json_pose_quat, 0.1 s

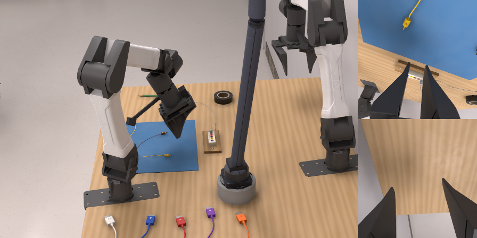R 400 -298 124, -5 1 -100, 1 100 1, 75. L 237 122 56, -7 -44 -89, 100 3 -9, 24. Camera -1207 298 993, 85 -11 -52, -16 -99 -5
{"right": {"position": [0.400, -0.298, 0.124], "rotation": [0.025, -0.007, -1.000, -0.006], "gripper": 0.075}, "left": {"position": [0.237, 0.122, 0.056], "rotation": [0.131, 0.672, 0.704, -0.189], "gripper": 0.024}}

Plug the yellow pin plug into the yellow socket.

{"left": {"position": [0.231, 0.140, 0.052], "rotation": [0.155, 0.704, 0.656, -0.223]}}
